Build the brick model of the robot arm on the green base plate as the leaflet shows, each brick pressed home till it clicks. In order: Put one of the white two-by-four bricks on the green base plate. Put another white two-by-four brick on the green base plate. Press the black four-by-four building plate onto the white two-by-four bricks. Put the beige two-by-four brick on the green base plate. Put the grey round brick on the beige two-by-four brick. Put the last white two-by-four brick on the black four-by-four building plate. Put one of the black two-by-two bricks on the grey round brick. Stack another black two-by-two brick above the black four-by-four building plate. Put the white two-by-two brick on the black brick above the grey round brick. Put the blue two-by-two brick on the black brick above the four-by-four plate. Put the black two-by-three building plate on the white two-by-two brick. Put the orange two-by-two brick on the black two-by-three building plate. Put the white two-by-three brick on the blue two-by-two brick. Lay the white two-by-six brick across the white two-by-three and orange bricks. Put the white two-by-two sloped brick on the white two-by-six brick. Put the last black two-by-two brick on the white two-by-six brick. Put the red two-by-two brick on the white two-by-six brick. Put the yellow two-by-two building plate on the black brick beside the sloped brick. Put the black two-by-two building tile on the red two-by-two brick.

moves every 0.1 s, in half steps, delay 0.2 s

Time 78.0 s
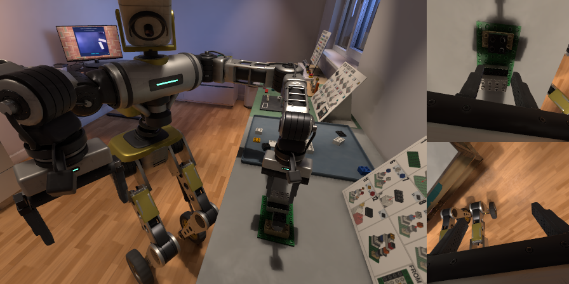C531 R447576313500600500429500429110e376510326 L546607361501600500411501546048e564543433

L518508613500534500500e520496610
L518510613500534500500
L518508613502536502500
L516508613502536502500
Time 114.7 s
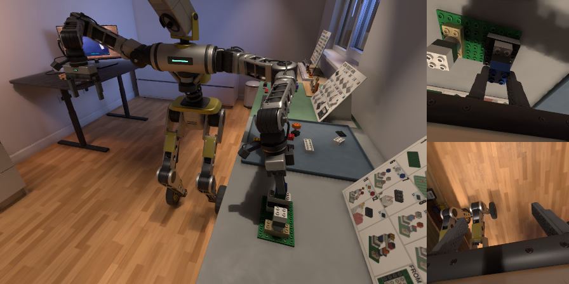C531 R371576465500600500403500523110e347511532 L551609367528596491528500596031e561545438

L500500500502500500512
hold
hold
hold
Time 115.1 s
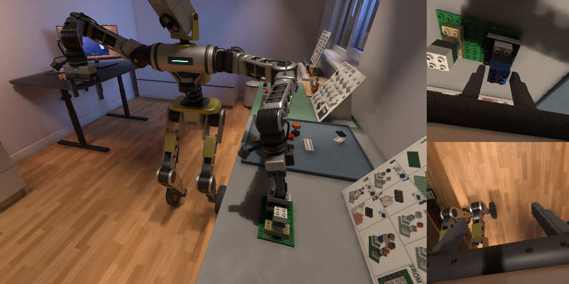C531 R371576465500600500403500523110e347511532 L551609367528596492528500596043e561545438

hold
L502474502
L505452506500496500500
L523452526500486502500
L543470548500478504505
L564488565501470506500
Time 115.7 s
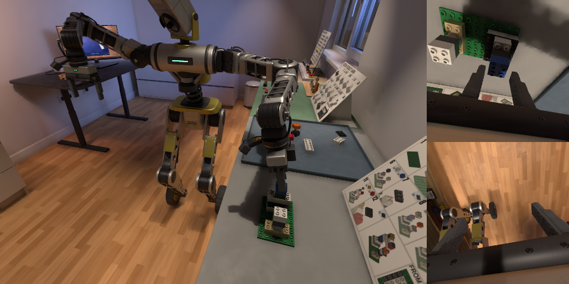C531 R371576465500600500403500523110e347511532 L552603369528596493526500597043e564542440

L571502577501466506500
L573508582501464506500
L575510582501464506500e560502574
L575510582501464506500e554502575
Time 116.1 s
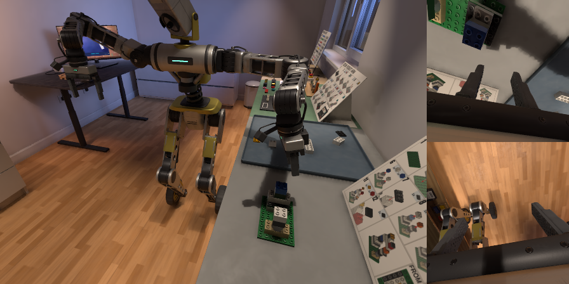C531 R371576465500600500403500523110e347511532 L565601383525597499503501600048e579543453

L575510582501464506500e549506577
L575512582501466506500
L573510581501466506500
L573510581500464504500
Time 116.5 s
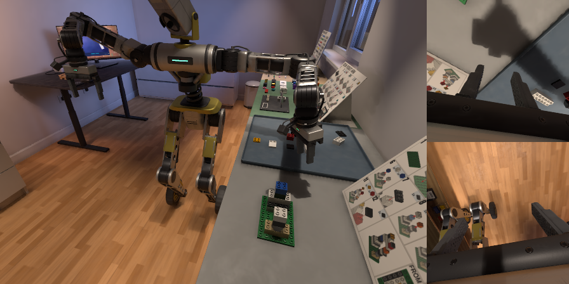C531 R371576465500600500403500523110e347511532 L581603401520598504476500597048e589544471

L573510581498464504500
L575510580496464504500
L575510580498466504500e511510581
L575510578498466504500e508512574
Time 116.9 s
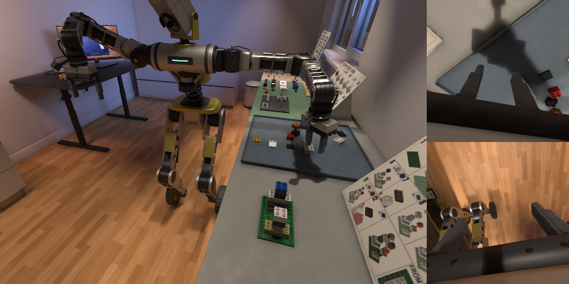C531 R371576465500600500403500523110e347511532 L597605419515599508452500588048e595545489

L573510579496464504500e504510572
L575510580496464504500e501508564
L575508578496464504500e497506563
L575510578496466504500e496506553
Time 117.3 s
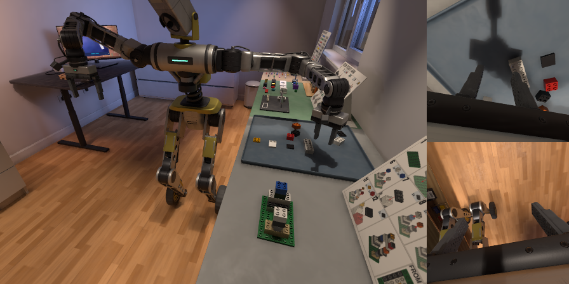C531 R371576465500600500403500523110e347511532 L613607436509599509430500572048e596547504

L575510578496466502500e493510549
L575510578496464502500
L575510578496464502500
L575508578496466500500
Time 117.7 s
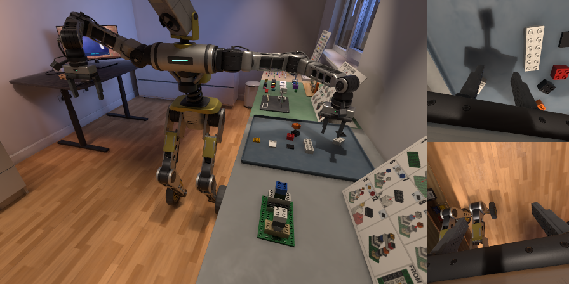C531 R371576465500600500403500523110e347511532 L629609454504600507414500551048e594549515

L575508578494466501500
L575510578494464501500
L575512576496464500500
L570520571496466500500
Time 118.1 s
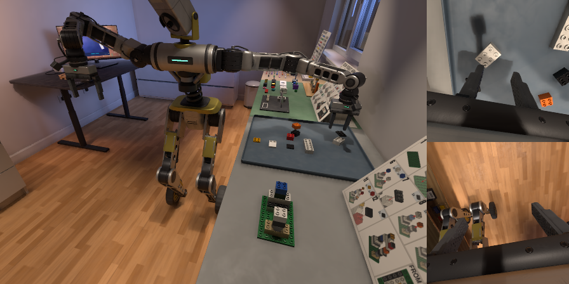C531 R371576465500600500403500523110e347511532 L645611471501600504404500527048e594550519

L561528562496470498500
L538532538498480498500
L518530514498490498500
L506518501
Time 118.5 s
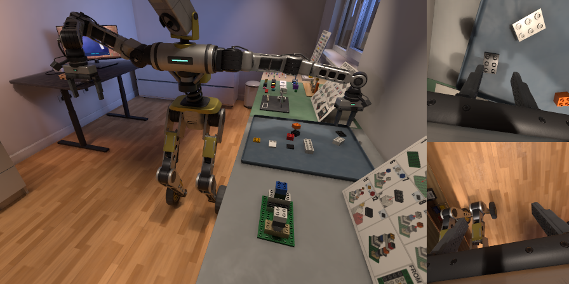C531 R371576465500600500403500523110e347511532 L659616486500600501400500503048e594552514

hold
hold
hold
L500514500
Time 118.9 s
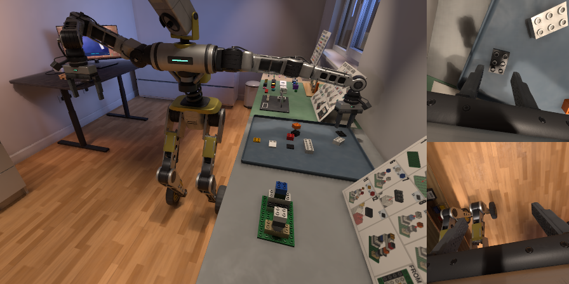C531 R371576465500600500403500523110e347511532 L660619486500600500400500500048e594554513

L500528500
L500534498
L500532498
L502522500
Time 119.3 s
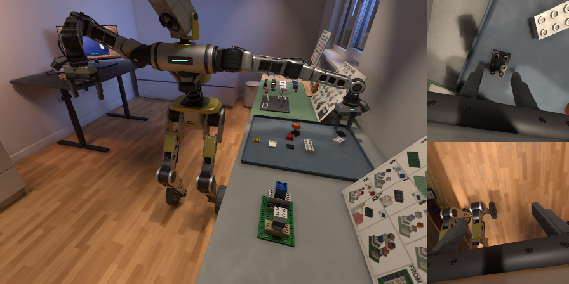C531 R371576465500600500403500523110e347511532 L660624486500600500400500500048e594556512

L500512500
L500506500
hold
hold
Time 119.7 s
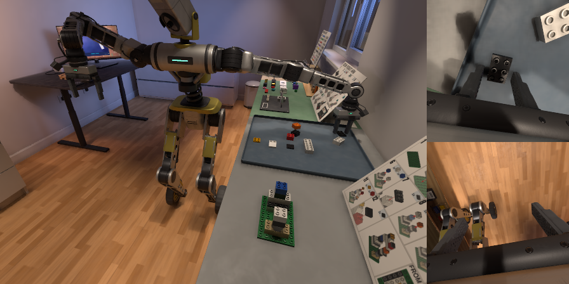C531 R371576465500600500403500523110e347511532 L660627486500600500400500500048e594558511

L500500500500502500472
hold
hold
hold
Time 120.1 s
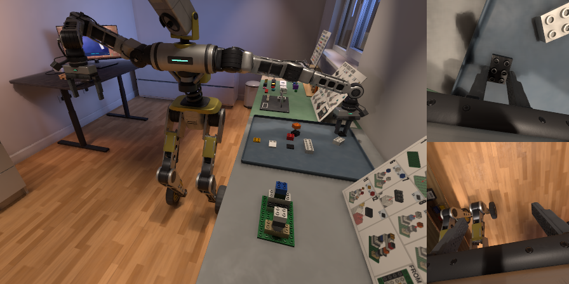C531 R371576465500600500403500523110e347511532 L661628486500600500400500501031e594558510

L500496500
L500484500
L500470500
L500458500
L500456500
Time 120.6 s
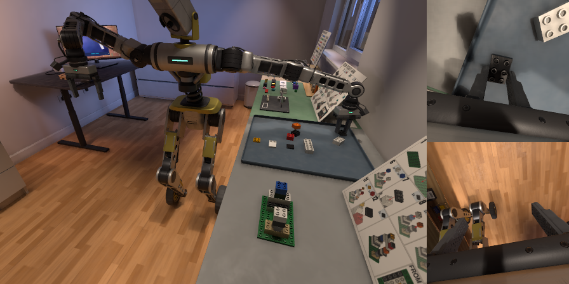C531 R371576465500600500403500523110e347511532 L661624486500600500400500501031e594556512

L498472500
L500490500
hold
hold
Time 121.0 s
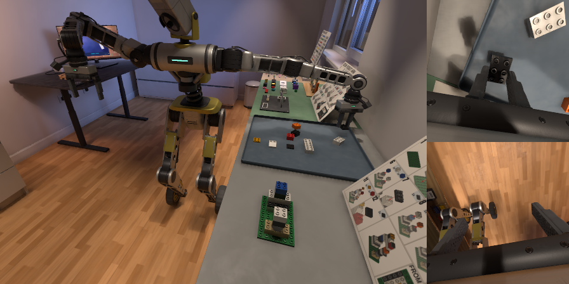C531 R371576465500600500403500523110e347511532 L660618486500600500400500501031e594553514

L485480492
L468462481
L440460468
L419472455500498502500
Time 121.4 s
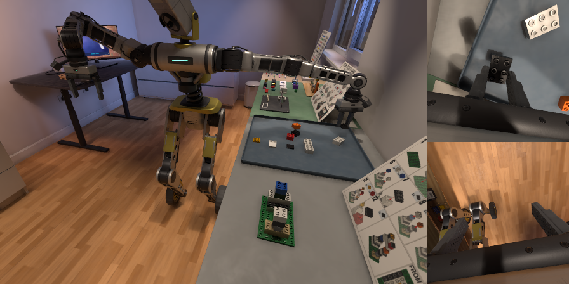C531 R371576465500600500403500523110e347511532 L657614484501600500400501501031e594551518

L408480446
L403484444e489504529
L403484444
L405484444
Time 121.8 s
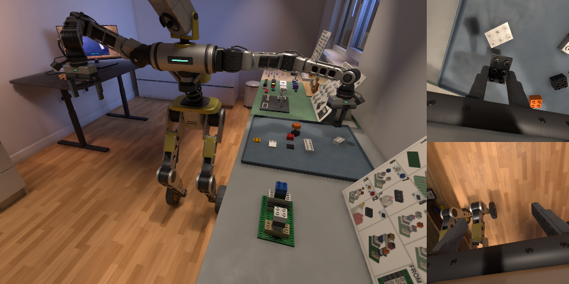C531 R371576465500600500403500523110e347511532 L639609474501600500400501500031e591550527

L404484446
L403484444
L405484444
L405486444e509502475
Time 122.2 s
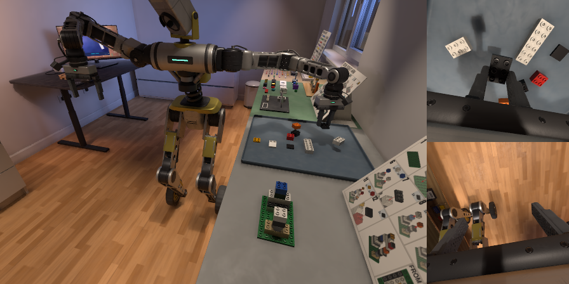C531 R371576465500600500403500523110e346511532 L618605462501600500400501500031e591549528

L405486444e511504469
L405484444e513502454
L405482444e514494446
L403484444e513494438
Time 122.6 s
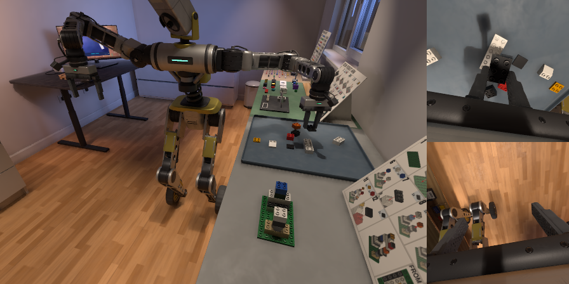C531 R371576465500600500403500523110e347511532 L598602450501600500400501500031e593549521

L404484446e510498430
L406484446
L408484446
L406484446
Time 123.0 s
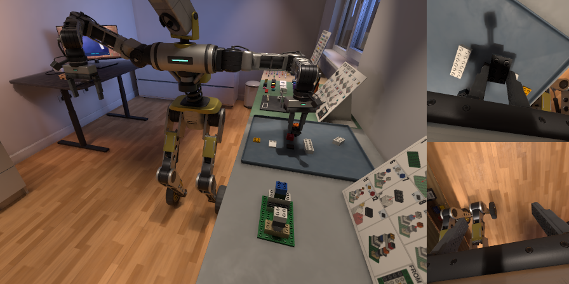C531 R371576465500600500403500523110e347511532 L577598437500600500400500500031e595548507

L406484446
L408484446
L410492448
L418502453
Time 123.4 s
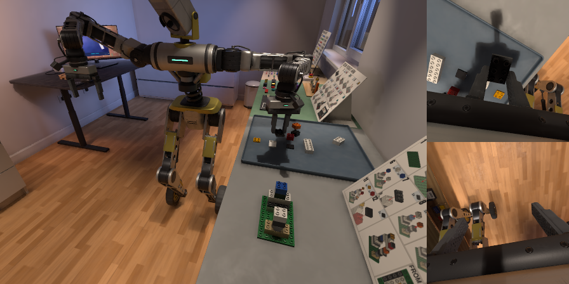C531 R371576465500600500403500523110e346511532 L557594426500600500400500500031e594544487

L446516470
L476522485
L493516495
hold
